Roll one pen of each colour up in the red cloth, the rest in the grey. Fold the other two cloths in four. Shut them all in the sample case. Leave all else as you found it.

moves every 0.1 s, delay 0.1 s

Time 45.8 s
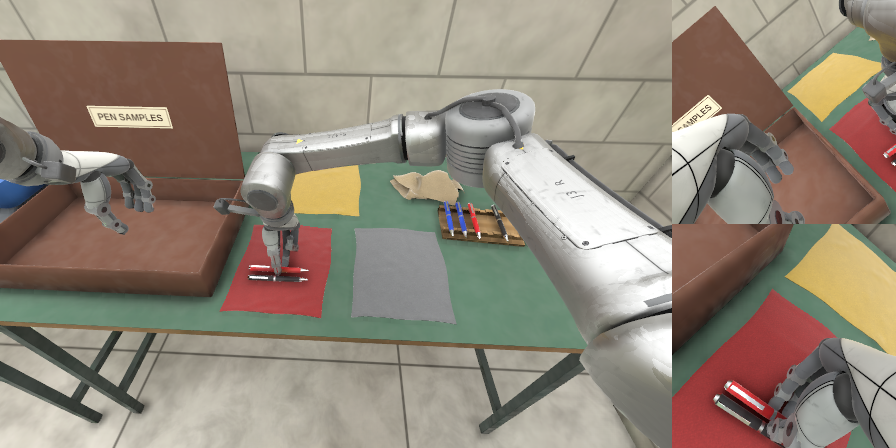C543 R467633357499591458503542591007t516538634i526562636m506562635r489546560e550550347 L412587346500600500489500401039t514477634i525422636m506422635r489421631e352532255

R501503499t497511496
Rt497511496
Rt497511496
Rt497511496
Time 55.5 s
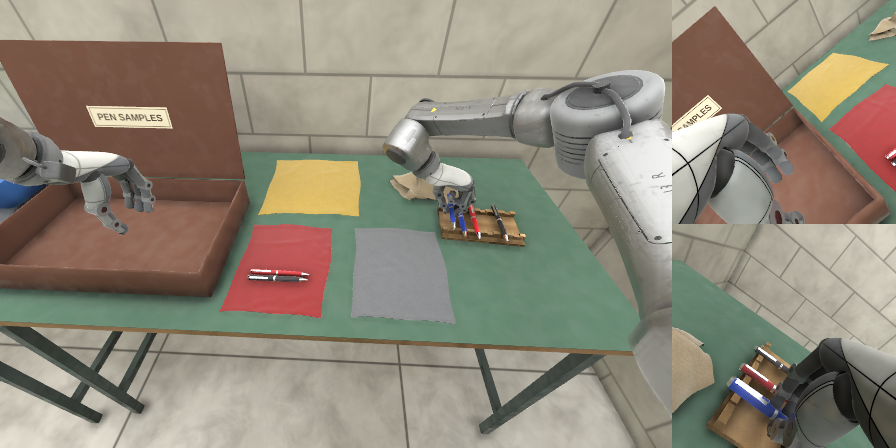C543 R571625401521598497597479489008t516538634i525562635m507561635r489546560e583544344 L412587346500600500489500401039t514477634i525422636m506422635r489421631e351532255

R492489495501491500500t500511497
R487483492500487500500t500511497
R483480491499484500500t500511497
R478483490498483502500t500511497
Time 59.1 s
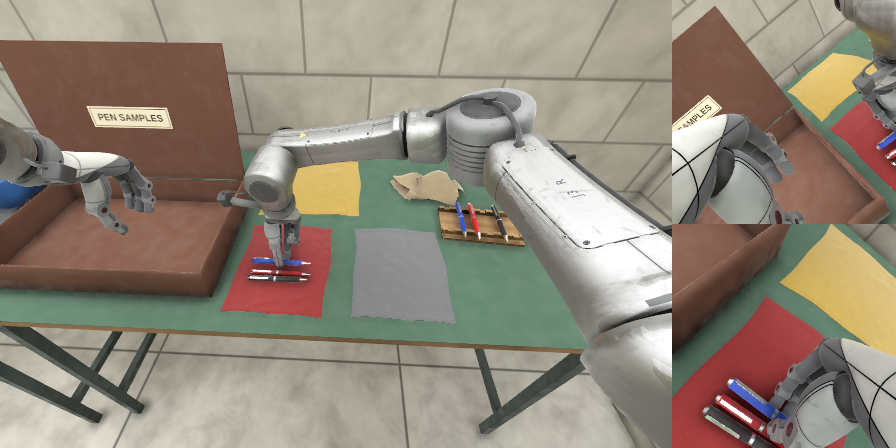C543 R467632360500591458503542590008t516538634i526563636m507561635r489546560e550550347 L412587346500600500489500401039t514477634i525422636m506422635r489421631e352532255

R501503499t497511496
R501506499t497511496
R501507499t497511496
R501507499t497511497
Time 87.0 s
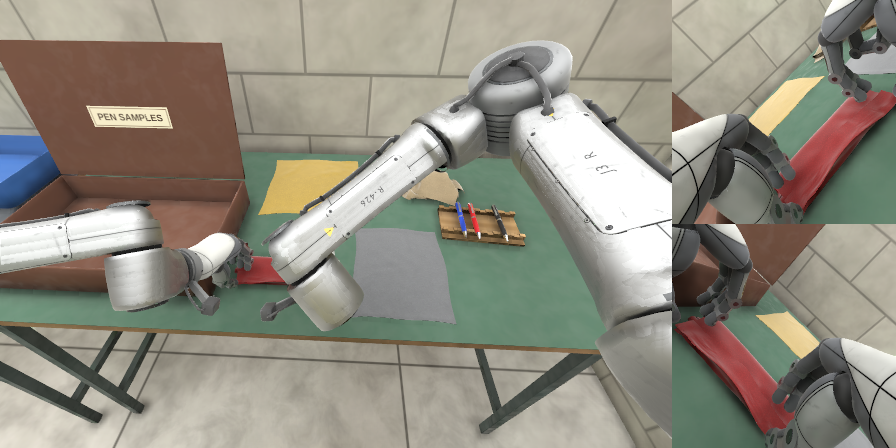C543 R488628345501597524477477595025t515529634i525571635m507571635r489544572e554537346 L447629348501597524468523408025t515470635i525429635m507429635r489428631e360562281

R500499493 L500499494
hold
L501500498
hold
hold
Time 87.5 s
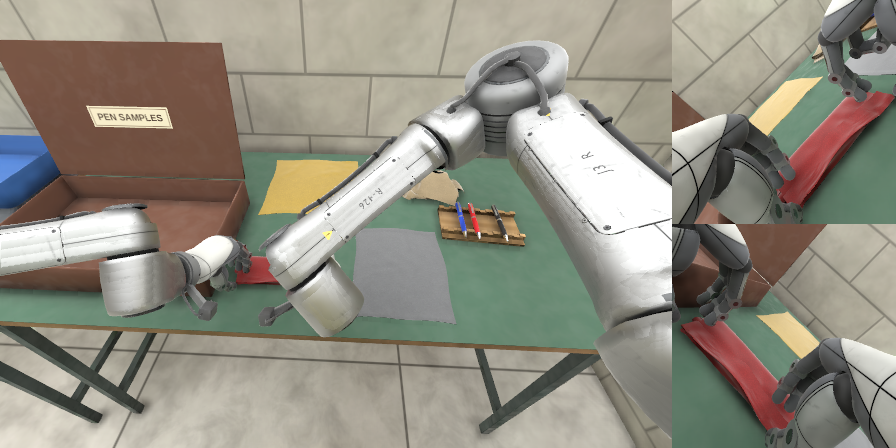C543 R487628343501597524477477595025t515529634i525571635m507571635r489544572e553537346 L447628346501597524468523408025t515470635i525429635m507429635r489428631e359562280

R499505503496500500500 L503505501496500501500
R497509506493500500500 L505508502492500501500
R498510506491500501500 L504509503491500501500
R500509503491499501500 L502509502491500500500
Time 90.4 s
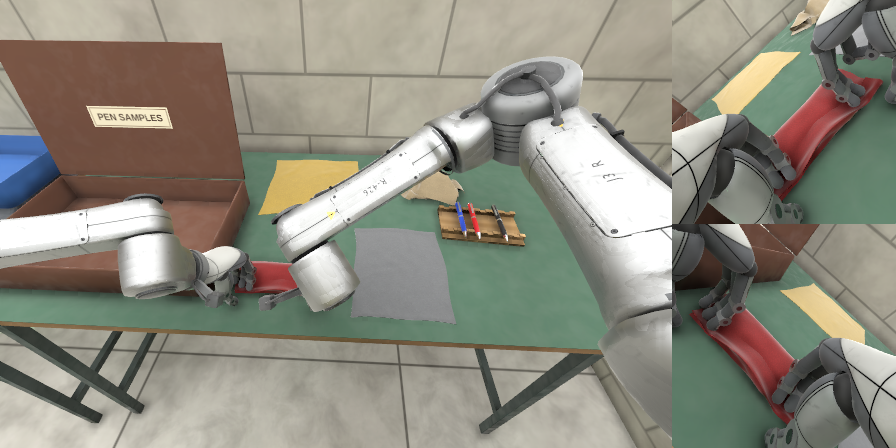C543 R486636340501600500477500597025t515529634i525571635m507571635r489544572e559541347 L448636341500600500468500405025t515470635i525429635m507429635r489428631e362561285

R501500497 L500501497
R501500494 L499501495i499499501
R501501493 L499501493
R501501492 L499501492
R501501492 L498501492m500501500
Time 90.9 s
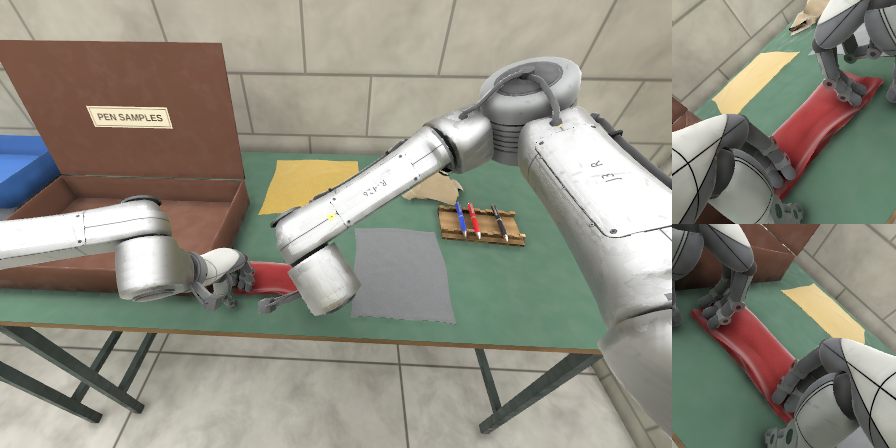C543 R486636338500600500477500597025t515529634i525571635m507571635r489544572e559541347 L448635340500600500468500405026t515470635i525428636m507428635r489428631e362560284

R501501492 L498501492i500502499
R501500492 L499501492
R501500493 L499501493
R501501495 L499501495
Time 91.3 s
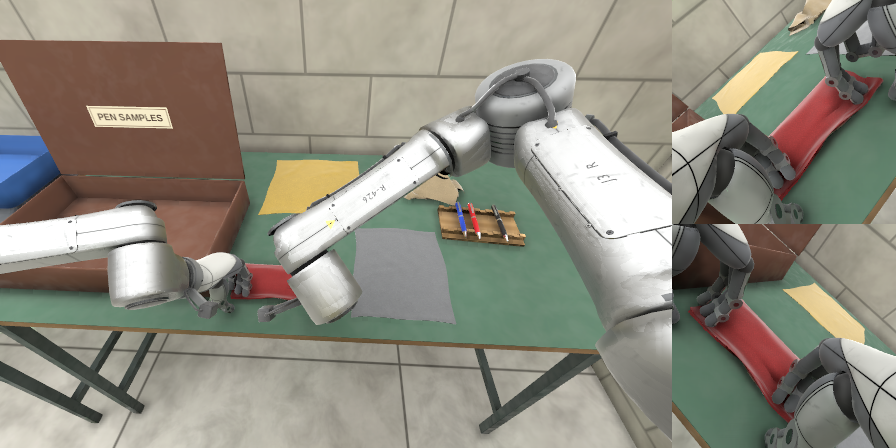C543 R487636335500600500477500597025t515529634i525571635m507571635r489544572e558542347 L447635337500600500468500405025t515470635i525429636m507429635r489428631e361560283

R501501497 L500501497
hold
hold
hold
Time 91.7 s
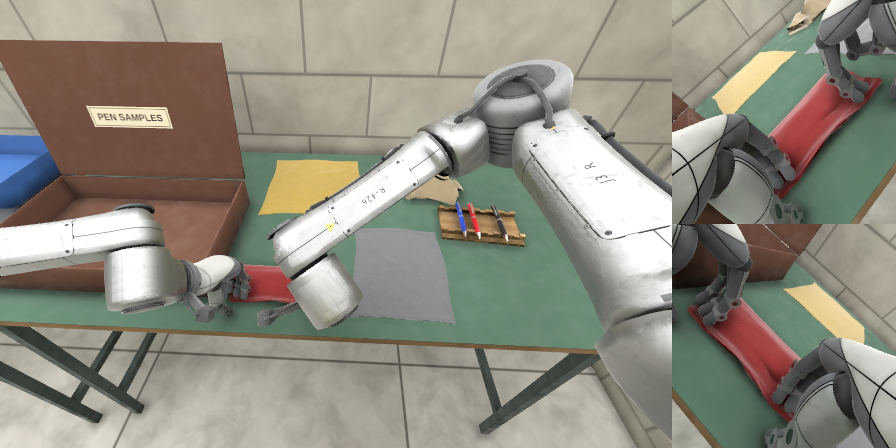C543 R487636334500600500477500597025t515529634i525571635m507571635r489544572e557542347 L447636335500600500468500405025t515470635i525429635m507429635r489428631e360560282

R500496499t500497500i500504500m500504500 L500492499
R500490499t499494500i500509500m500507500 L500482499e501484501
R500485501t498491500i500511500m500510500 L499473501500499500500
R500483504t498489500i500510500m500511500 L498468503500498500500
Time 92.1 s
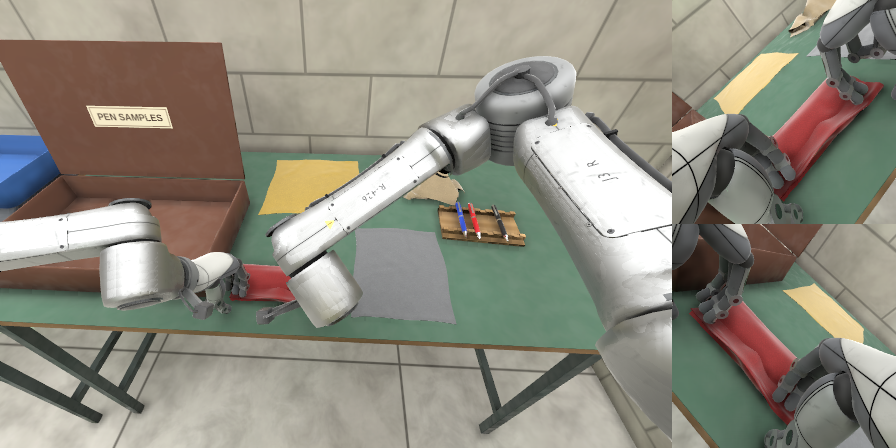C543 R487634334501600500477500597032t515527634i525575635m507575635r489544572e558541347 L447632335500600500468500405025t515470635i525429635m507429635r489428631e360557282

R499485509500503500500t499491500i500508500m500509500 L496466505500498500500
R498489513500506500500 L495466505500497500500
R496492516500507500500i500502500 L495466506500497500500
R494494517500506500500 L493467508500497500500
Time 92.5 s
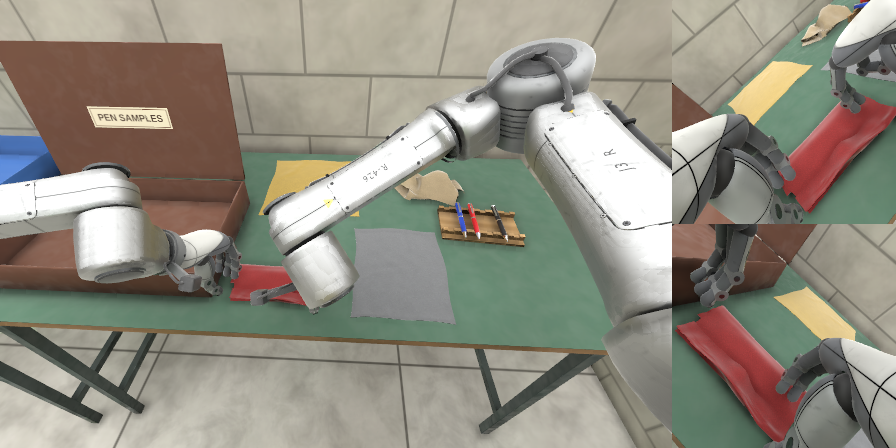C543 R486628337501600500481500598054t513516634i525586635m507586635r489544572e559536346 L445618337500600500472500404025t515470635i525429635m507429635r489428631e359548280

R491497515501506500500 L486475511499497501500
R489500513501505500500 L479483515500497500500
R486502512501505501500 L474489518500497500500
R485503511501505501500 L472492519500497500500
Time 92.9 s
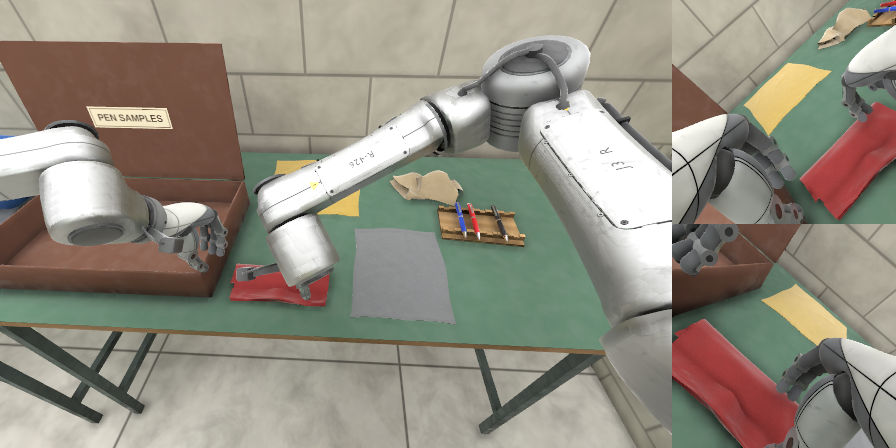C543 R482626344501600500489500599055t513515634i525587635m507587635r489544572e556536346 L439607342500600500476500403025t515470635i525429635m507429635r489428631e357541276

R484503511501505500500 L472493520500498500500
R484503510501504500500 L473493519501498500500
R484504510501504500500 L475494517501498500500
R485504510501505501500 L480495514500498500500
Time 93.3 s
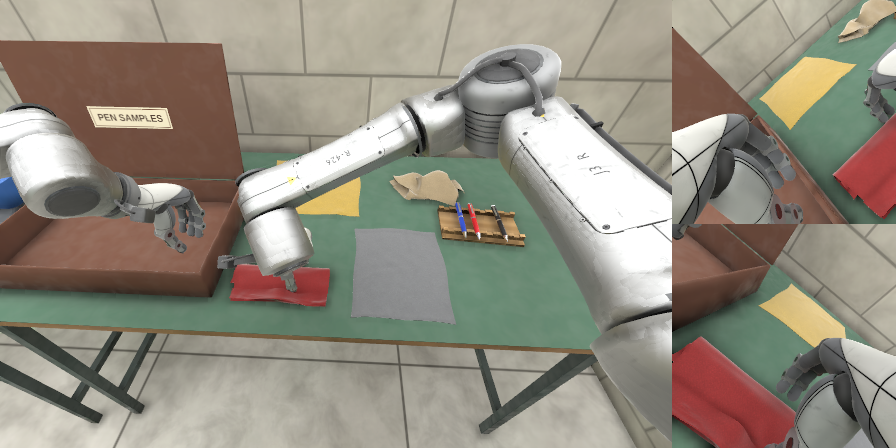C543 R475627349501600501496499600055t513515634i525587635m507587635r489544572e550538346 L427603350500600500479500402025t515470635i525429635m507429635r489428631e355540270

R487503509501504501500 L485497510
R489502508500503500500 L490498507500499501500
R492502506500503500500 L495499503
R495502503 L499499500501499500500
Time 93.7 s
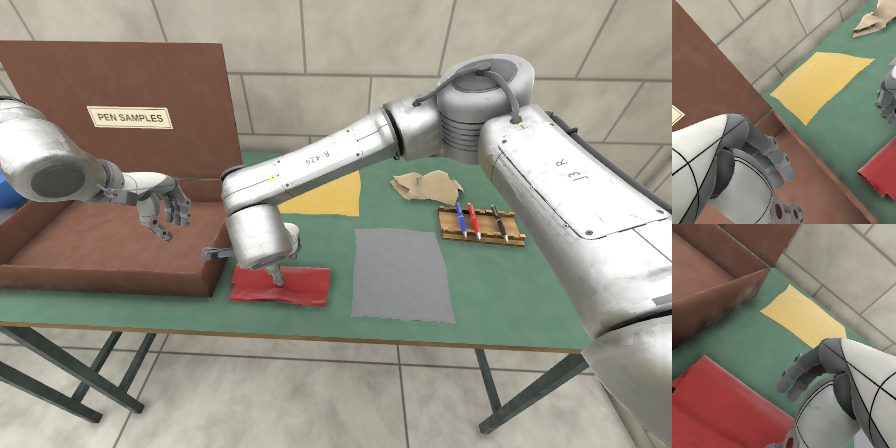C543 R469628353501600501502499600055t513515634i525587635m507587635r489544572e544540346 L420602355500600499481499402025t515470635i525429635m507429635r489428631e355539269

R498501501
hold
hold
hold
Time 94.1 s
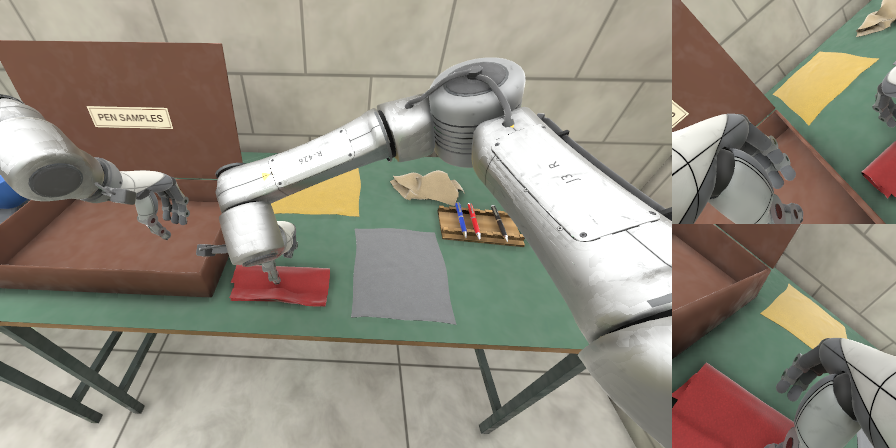C543 R467628354501600501504499600055t513515634i525587635m507587635r489544572e542541346 L419601355500600500482500402025t515470635i525429635m507429635r489428631e354539268

hold
R499504501t500503500i500498500m500498500
R497507503499501500500t501505500i500495500m500495500
R498508502t501508499i500497500m500497499r500500499
R500507501t500501500i500499500m500499500r500499500
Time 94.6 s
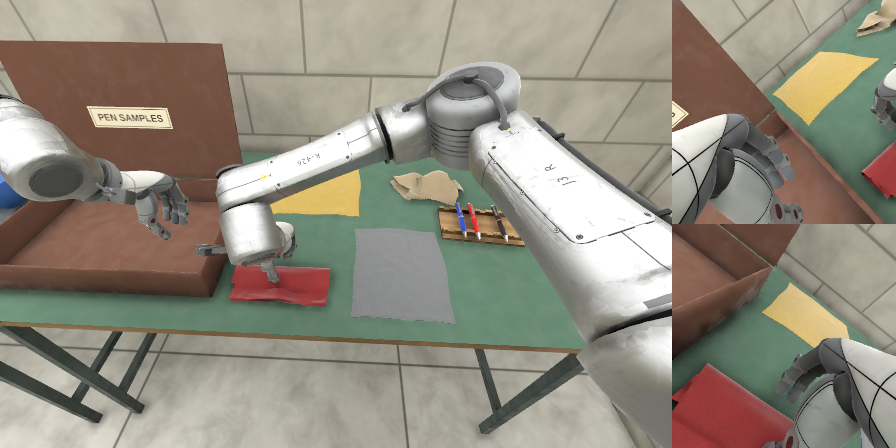C543 R466630355501600500505500600049t513519634i525583635m507584635r489544572e542542346 L419602355500600500482500402025t515470635i525429635m507429635r489428631e354539268

R501507500t500501500i500499500m500499500
R501507499t500507499i500495500m500495500r500500499
R500507499t500499500i500499500m500499500r500501500
R500506499t500498500
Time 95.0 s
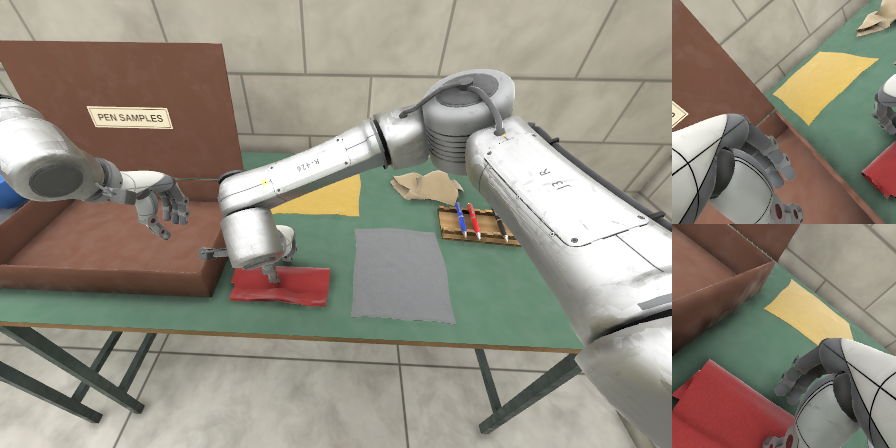C543 R466633355501600500505500600040t514524634i525580635m507580635r489543571e541544346 L419602355500600500482500402025t515470635i525429635m507429635r489428631e354539268

R501506499m500501500r500500501
R501505500
R501504500
R501504499
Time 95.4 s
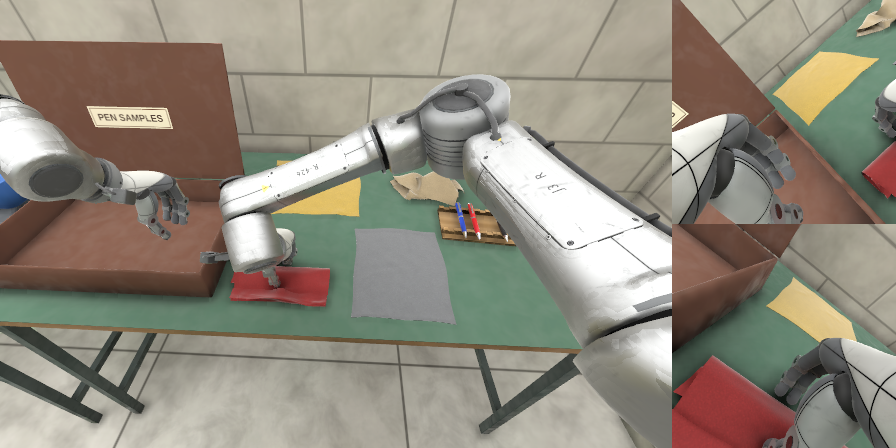C543 R466635355501600500505500600045t514520634i525582635m507582635r489544572e541546346 L419602355500600500482500402025t515470635i525429635m507429635r489428631e354539268

hold
hold
hold
Rt501504500i500497500m500497500
Rt501505500i500495500m500495500
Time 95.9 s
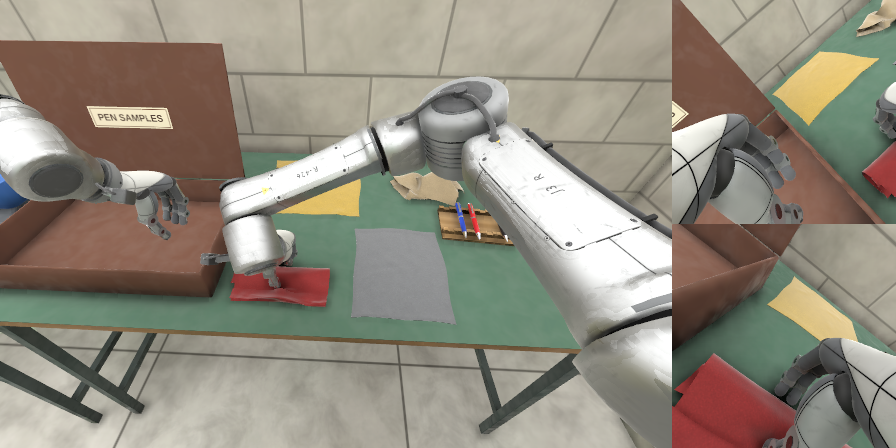C543 R466636355501600500505500600045t514520634i525582635m507581635r489544572e540547346 L419602355500600500482500402025t515470635i525429635m507429635r489428631e354539268

Ri500495500
Rt501504500i500495500m500495500
Ri500495500m500495500
Rt501504500i500495500m500495500
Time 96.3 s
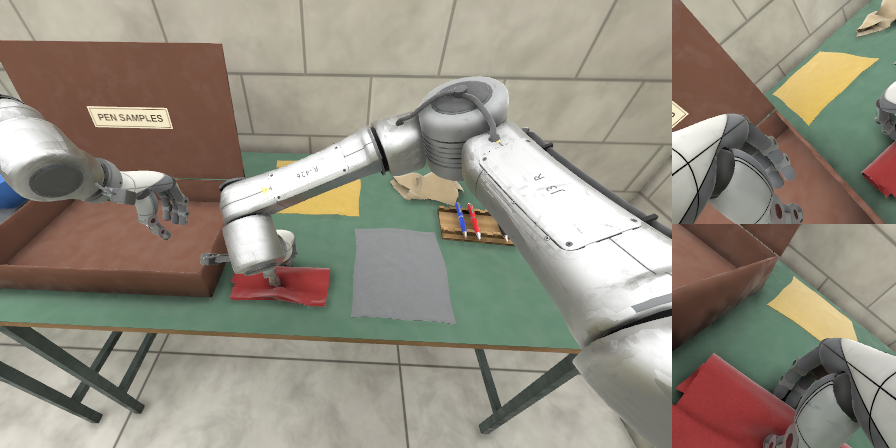C543 R466636355501600500505500600037t514523634i526577635m507577635r489544572e540546346 L419602355500600500482500402025t515470635i525429635m507429635r489428631e354539268

Rt501505500i500494500m500494500
Rt500501500i500493500m500494500
Ri500493499m500493499
Ri500491499m500492499
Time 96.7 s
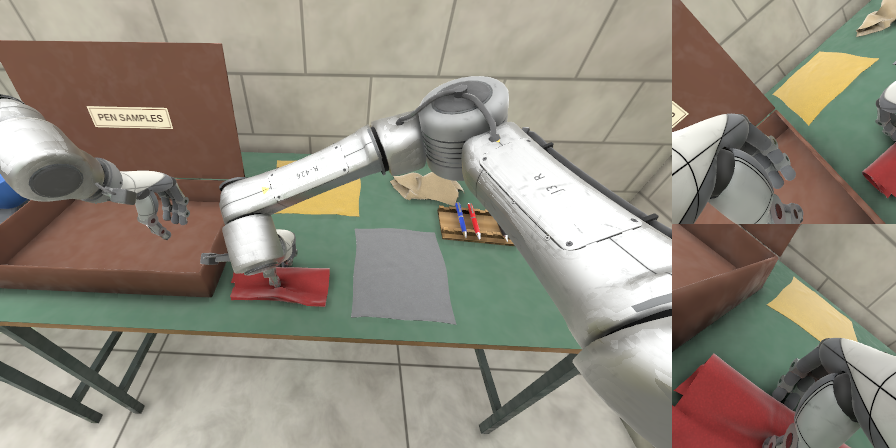C543 R466636355501600500505500600036t514521635i526574636m507574636r489544572e540546346 L419602355500600500482500402025t515470635i525429635m507429635r489428631e354539268

Ri499492499m500492499
Ri499493499
Rt501505499i499494499m499497498
Rt501511499m499495498r500500499
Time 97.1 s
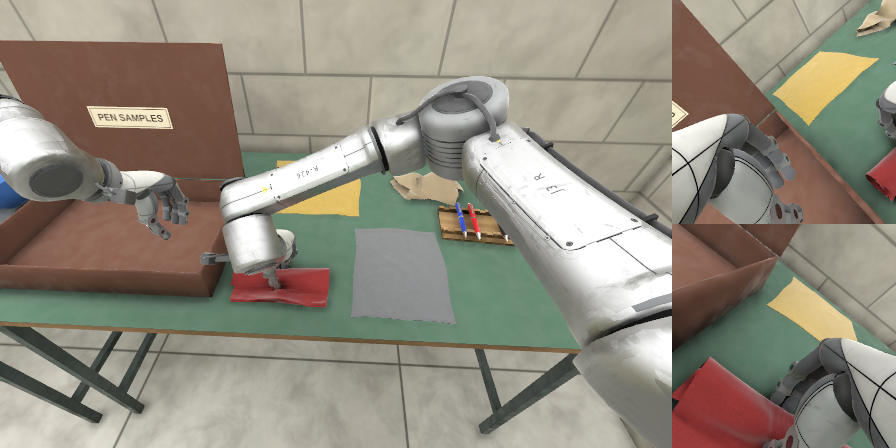C543 R466636355501600500505500600036t513517635i526569636m507570637r489544572e540546346 L419602355500600500482500402025t515470635i525429635m507429635r489428631e354539268

Rt502517498i499492498m499493497r500500497
Rt502522497i498490497m500491497
Rt502521496r500500497
Rt502521496m499490497r500500497
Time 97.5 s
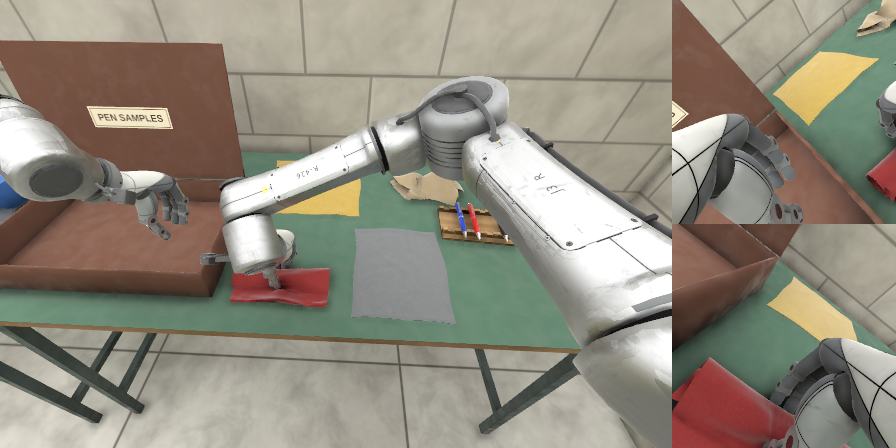C543 R466636355501600500505500600035t513518635i526568636m507569636r489544569e540546346 L419602355500600500482500402025t515470635i525429635m507429635r489428631e354539268

Rt502521496r500500497
Rt502521496m499490496r500500497
Rt502521496r500501497
Rt502521496r500501497
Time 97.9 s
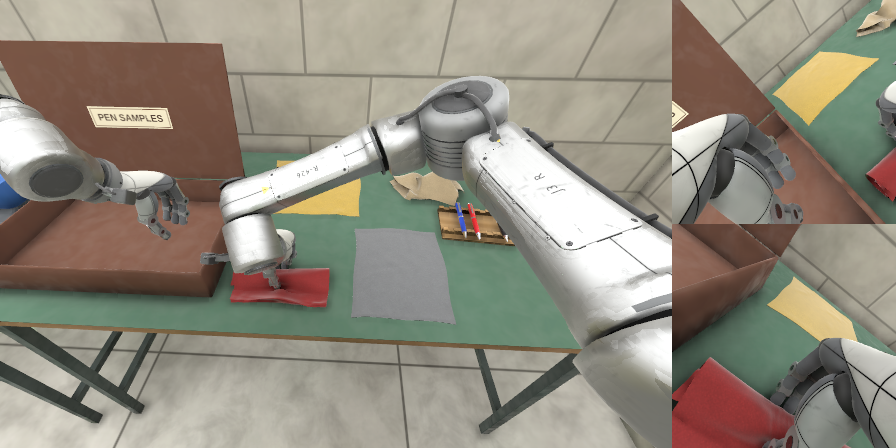C543 R466636355501600500505500600034t513518635i526568636m507569636r489544566e540546346 L419602355500600500482500402025t515470635i525429635m507429635r489428631e354539268

Rt502521496r500501497
Rt502521496r500501497
Rt502521496
Rt502521496r500501499
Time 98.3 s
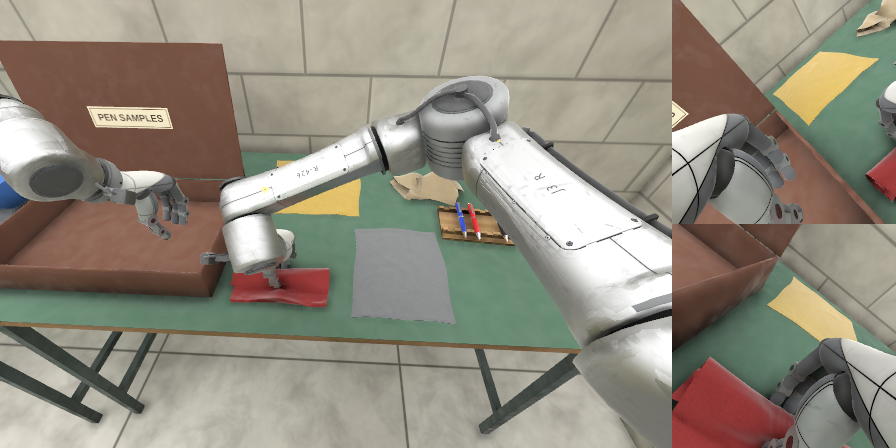C543 R466636355501600500505500600034t513518635i526568636m507569636r489545562e540546346 L419602355500600500482500402025t515470635i525429635m507429635r489428631e354539268

Rt502521496r500501499
Rt502521497
Rt502521497
Rt502521496
Rt502521496i499489497
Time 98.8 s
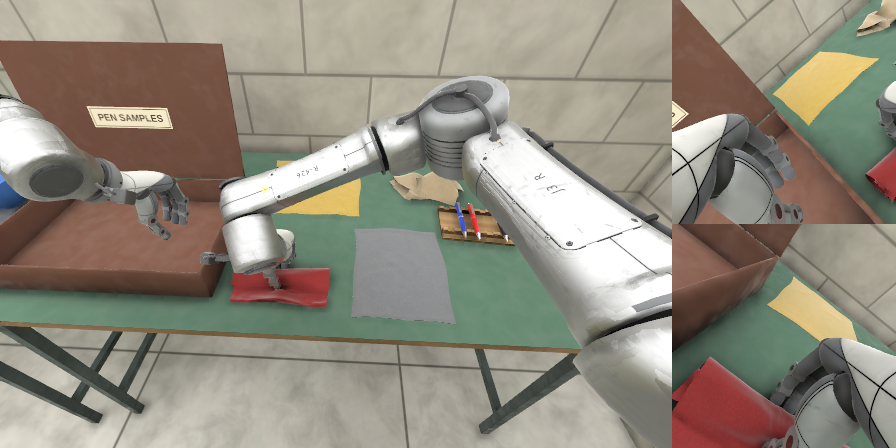C543 R466636355501600500505500600034t513518635i526568636m507569636r489546560e540546346 L419602355500600500482500402025t515470635i525429635m507429635r489428631e354539268

Rt502521496
R501501500t502521496
R501500500t502521496
R501499499t502521496
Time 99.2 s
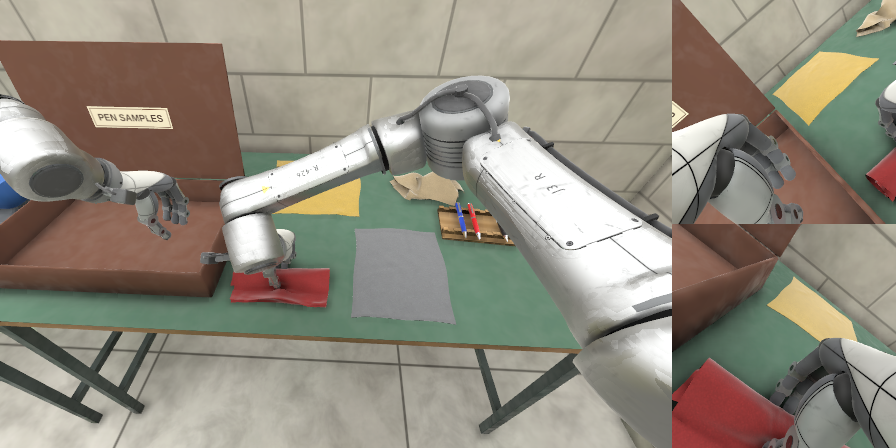C543 R466636355501600500505500600033t513518635i526568636m507568636r489546560e540546346 L419602355500600500482500402025t515470635i525429635m507429635r489428631e354539268

R501497499t502521497
R501497499t502516497i498492497m500492497
R501496499t501510498i499494498m500495498r500500502
R501496499t501508499i499495499m500495499r500499503
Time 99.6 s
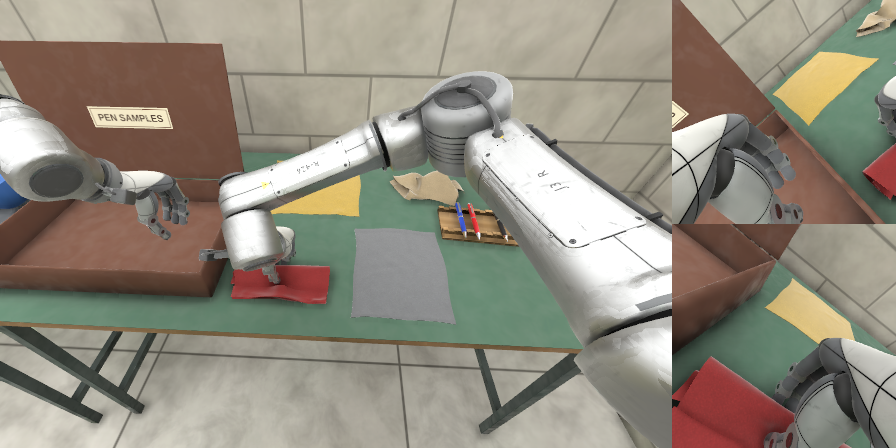C543 R466634355501600500505500600019t515528633i525562635m507565635r489546560e541545346 L419601355500600500482500402025t515470635i525429635m507429635r489428631e354539269

R501494500t500505500i500498500
R501492499t500505500i500497500m500497500
R500490499t500506499i500496499m500496499
R500491499t500507498i499495499m500495499r500500499
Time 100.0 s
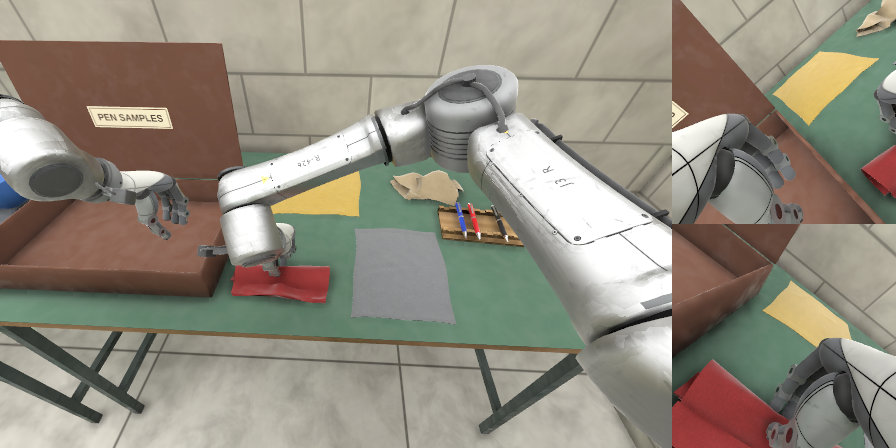C543 R466631355501600500505500600008t516535633i525559634m507560634r489545563e541543346 L419601355500600500482500402025t515470635i525429635m507429635r489428631e354539268

R501493500t500507498i499495499m500495499
R501496500t500506498i499495499m500496499r500501498
R501498499t499493503i501505502m500503502r500498507
Rt499495503i501502502m500501503r500498510
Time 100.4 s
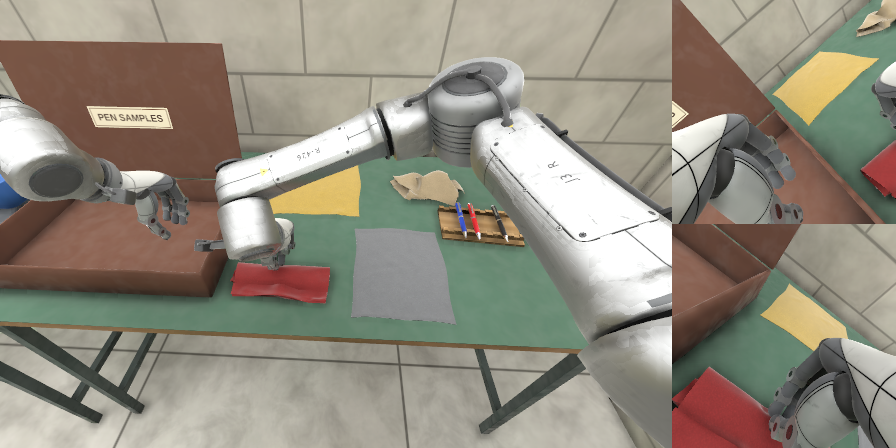C543 R466628355501600500505500600000t517542631i524554634m507554633r489546562e542541346 L419601355500600500482500402025t515470635i525429635m507429635r489428631e354539268

Rt499498503i501500502m500500503
Rt501504501m500498501
Rt501506500
Rt501506500i500499499
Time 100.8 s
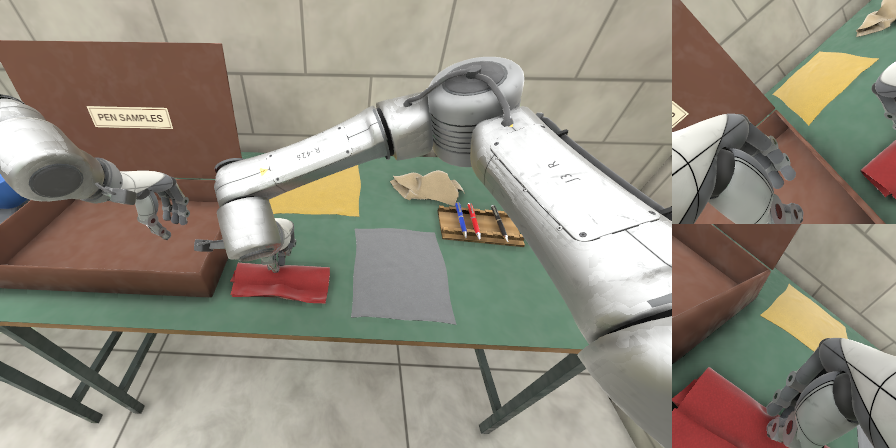C543 R466628355501600500505500600000t517539635i525555636m507555636r489544572e542541346 L419602355500600500482500402025t515470635i525429635m507429635r489428631e354539268

Rt501505500
Rt500502499i500499499m500499499
Rt501507498i499496499m500496498r500500498
Rt501511496i498493498m499494497r500500497
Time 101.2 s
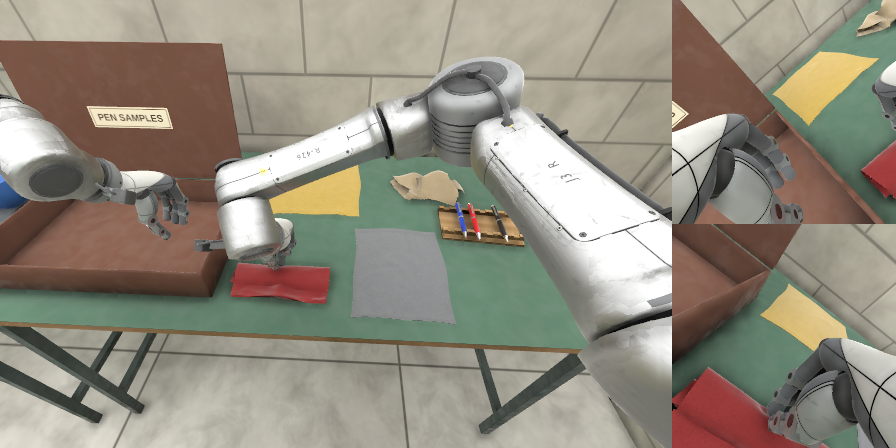C543 R466628355501600500505500600000t517543634i526555635m507555635r489544572e542541346 L419602355500600500482500402025t515470635i525429635m507429635r489428631e354539268

Rt501510497i498494498r500500497
Rt500507498i499498499m500497498
Rt498495501i502511503m499493492
Rt496478503i501530504m499487475
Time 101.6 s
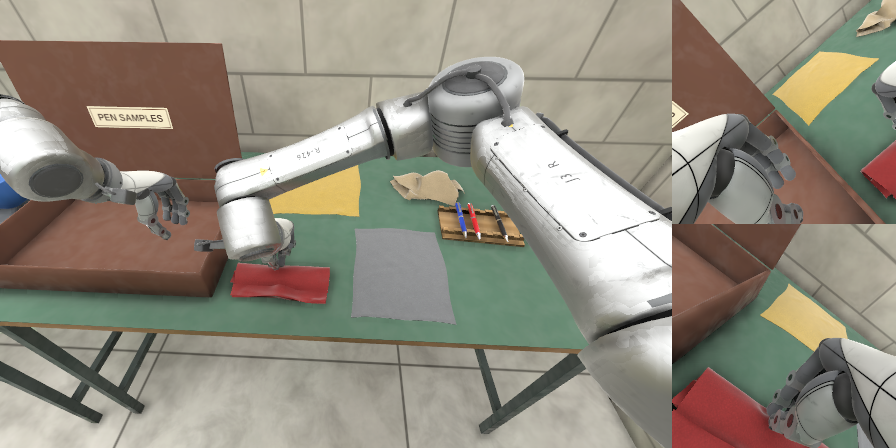C543 R466628355501600500505500600000t518545634i525555636m506552634r489544568e542541346 L419602355500600500482500402025t515470635i525429635m507429635r489428631e354539268

Rt492454501i495544501m500490458r500500502
Rt493455499i492539498m501501457r500500503
hold
Rt498485496i495519495m501505490
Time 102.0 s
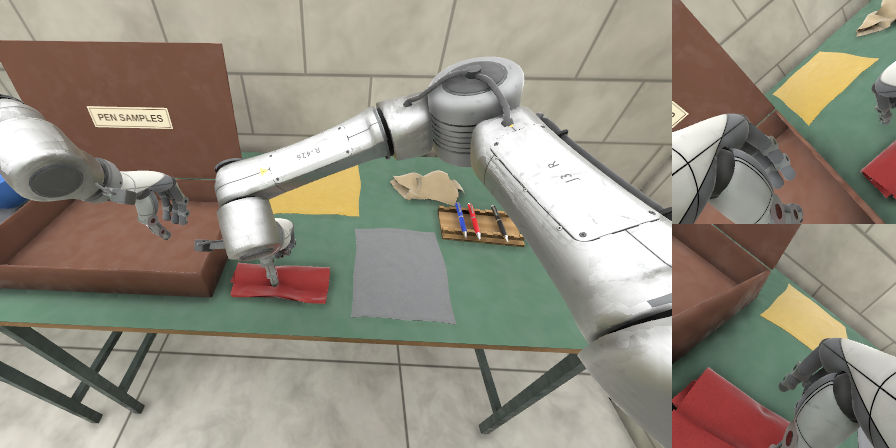C543 R466628355501600500505500600055t510500636i521598638m506544586r489544571e542541346 L419602355500600500482500402025t515470635i525429635m507429635r489428631e354539268

Rt499493498m500502497
hold
Rt501504501i499500500
R501500499t501509501i499495500
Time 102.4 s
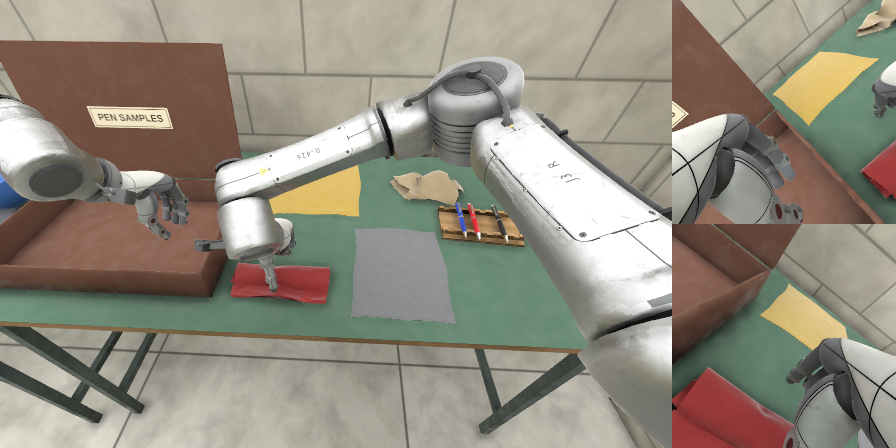C543 R466628355501600500505500600072t509490633i517609635m506547580r489544571e542541346 L419602355500600500482500402025t515470635i525429635m507429635r489428631e354539268

R502500498500500501500t502512501i499492500
R503501497t502510500i500491500
R503501497t502509498i500491498
R503501498t502509495i500490495
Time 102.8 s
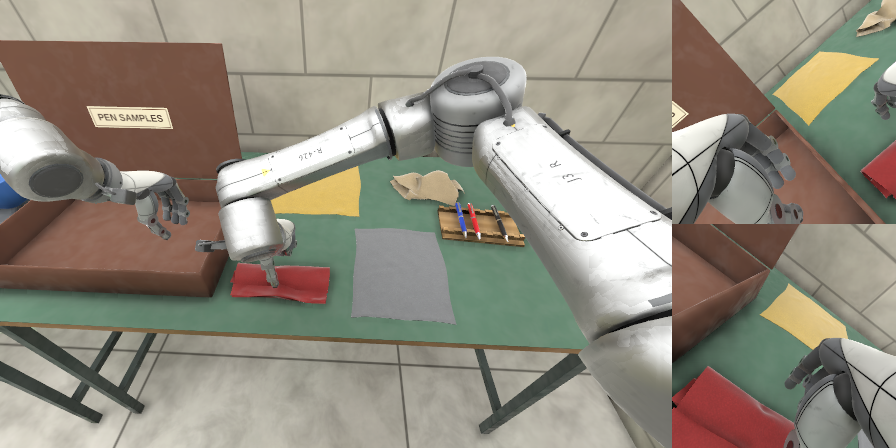C543 R467628355500600500505500600053t511504634i516599636m506547580r489544571e542541346 L419602355500600500482500402025t515470635i525429635m507429635r489428631e354539268

R502501498t502510492i500490492
Rt503510490i500491490
R501501499t501504495i500496495
Rt501503496i500496496
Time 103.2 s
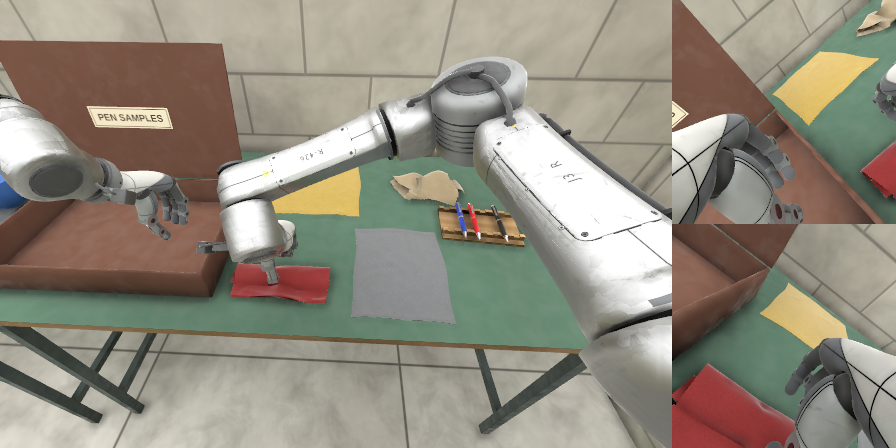C543 R467628354500600500505500600033t514517624i516585626m506547580r489544571e543541346 L419602355500600500482500402025t515470635i525429635m507429635r489428631e354539268

R501501499
R501502499t500502499
Rt499499503i500499500
Rt500503502i501495499m500500498r500500498
Rt500501499i500499500m501500500r501500500
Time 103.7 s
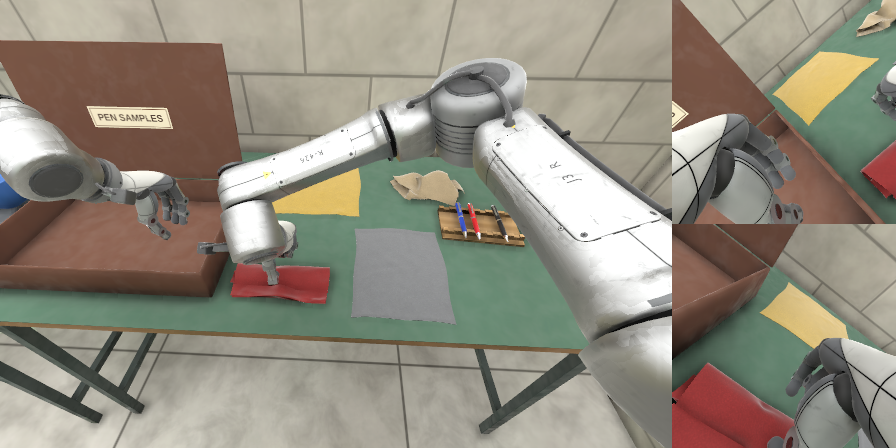C543 R467629354500600500505500600030t514518623i516582623m506547580r489544571e543541346 L419602355500600500482500402025t515470635i525429635m507429635r489428631e354539268

R501501499t500502499i500499500
Rt500500498i499503500m500500501r500500501
R501502499i500502500
hold
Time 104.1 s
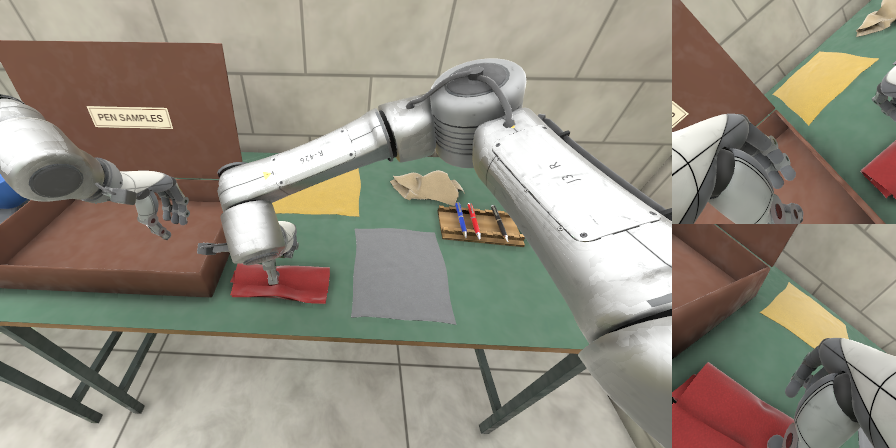C543 R467629354500600500505500600028t515520623i517581623m507547580r489544571e543541346 L419602355500600500482500402025t515470635i525429635m507429635r489428631e354539268

hold
R500501500
hold
R501501499
hold
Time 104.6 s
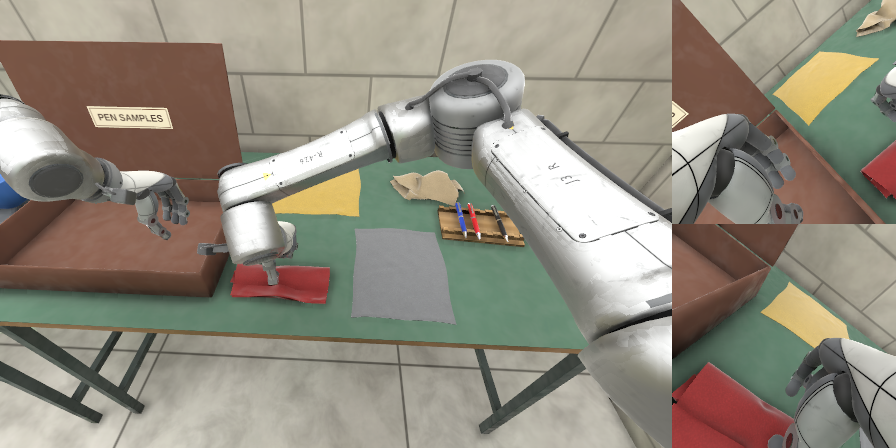C543 R467629354500600500505500600028t515520622i517582623m506547580r489544571e543542346 L419602355500600500482500402025t515470635i525429635m507429635r489428631e354539268

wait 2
R501505501t500501500i500499500
R501509502t500504500i500496500m500500499r500500499
R501510502t500501500i500499500m501500500r500499500
R501509500t500502500i500498500m501500500r500499500
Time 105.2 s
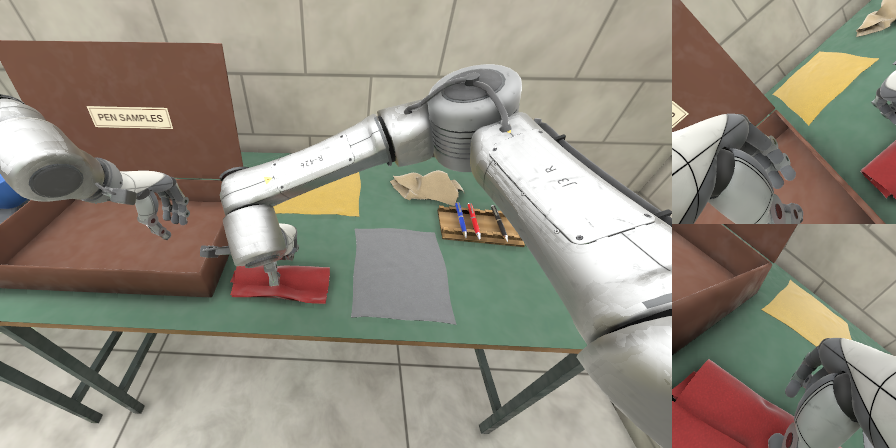C543 R467632355500600500505500600025t515522622i517579623m507547580r489544571e542543346 L419602355500600500482500402025t515470635i525429635m507429635r489428631e354539268

R501509499t500499500i500501500m500500501r500500501
R501509499
R501509499
R501508499
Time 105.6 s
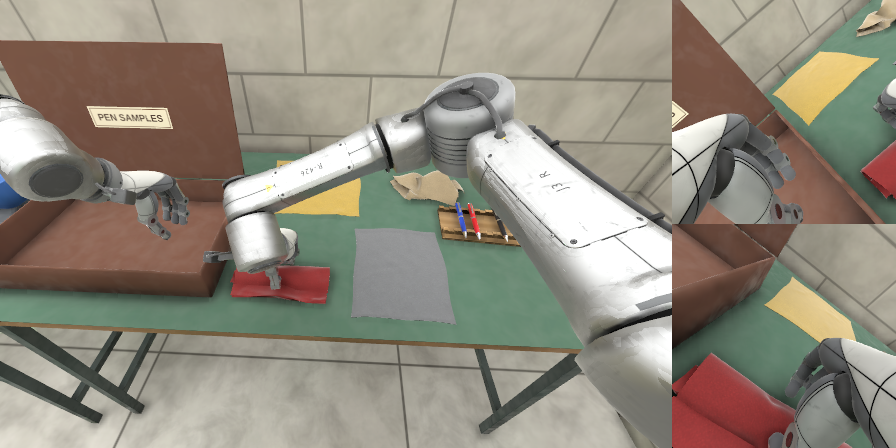C543 R467635355500600500505500600026t515521622i517580623m507547580r489543572e542545346 L419602355500600500482500402025t515470635i525429635m507429635r489428631e354539268

R501507499
R501506500
R500505500
R500504499
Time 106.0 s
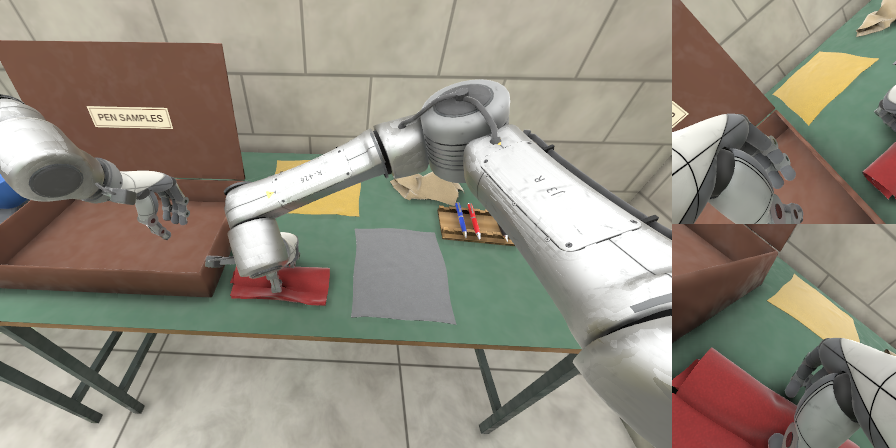C543 R467638355500600500505500600026t515521622i517580623m507547581r489543572e541547346 L419602355500600500482500402025t515470635i525429635m507429635r489428631e354539268

R501503499
R501502499
hold
hold
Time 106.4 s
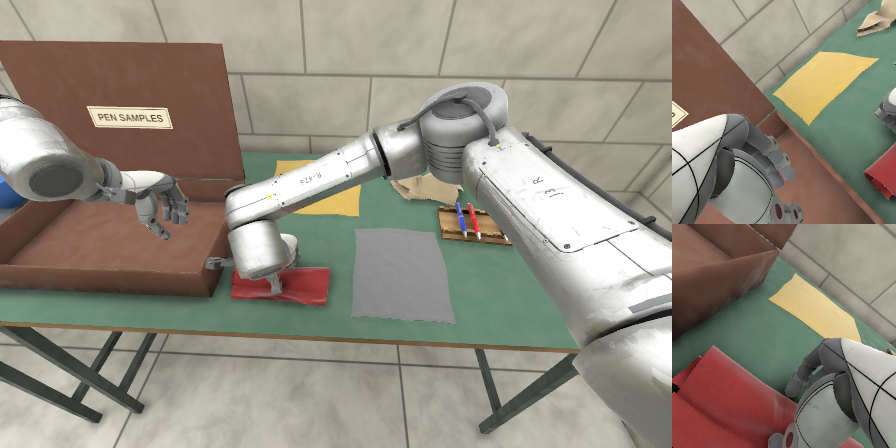C543 R467639355500600500505500600026t515521622i517580623m507547581r489543572e541548346 L419602355500600500482500402025t515470635i525429635m507429635r489428631e354539268

R501501500
R501502500
Rt500501500
R501502499t500501501
hold
Rt500501501
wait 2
Rt500504500i500497500
Rt501505500i501495500
hold
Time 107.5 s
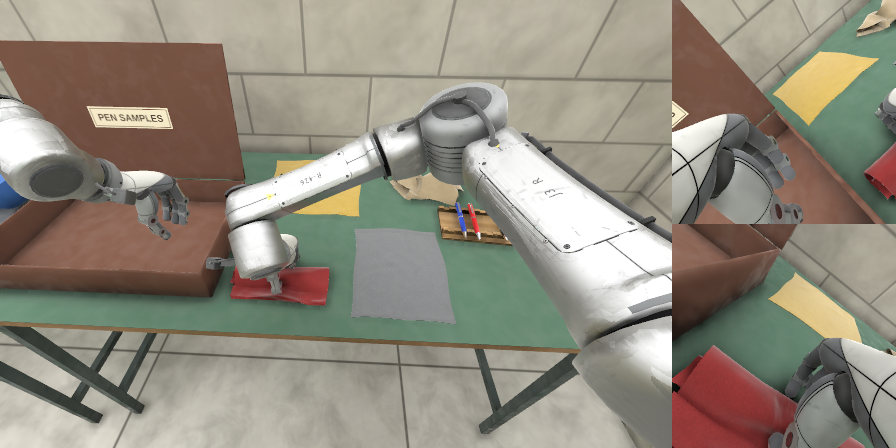C543 R467639355500600500505500600025t515522622i517579623m507547581r489543572e541548346 L419602355500600500482500402025t515470635i525429635m507429635r489428631e354539269

Rt501504500i501495500
Rt500499500i500495500
hold
Ri500495500
